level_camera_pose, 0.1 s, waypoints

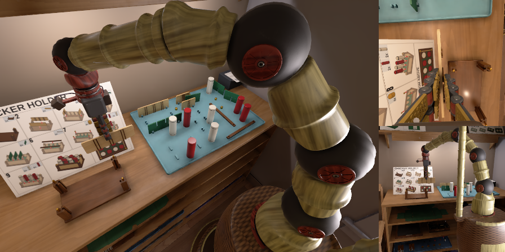R -256 481 408, 1 100 1, 54 0 -84, 7. Base. Camera 1458, 5 72 69, 100 -7 0
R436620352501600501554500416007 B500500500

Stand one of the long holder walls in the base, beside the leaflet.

R426623342500600501555500416000 B500499500
